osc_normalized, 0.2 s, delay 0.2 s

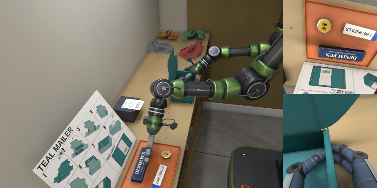R 600 -123 889, 80 -4 -60, -3 -100 3, 4, tips 0 -12 143, 12 9 146, -12 9 146. L 614 505 957, 17 1 -99, -7 100 0, 126, tips 0 102 128, 12 -101 130, -12 -101 129. Base. Camera 388 1133 1674, 30 -76 -58, -95 -30 -10

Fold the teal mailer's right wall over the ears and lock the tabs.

[0.001, -0.003, -0.003, 0.000, 0.000, 0.000, 1.00, 0.000, 0.000, 0.000, 0.000, 0.000, 0.000, 0.000, 0.000, 0.000, 0.000, 0.000, 0.000, 0.000, 0.000, 0.000, -1.00, 0.000, 0.000, 0.000, 0.000, 0.000, 0.000, 0.000, 0.000, 0.000, 0.000, 0.000, 0.000]
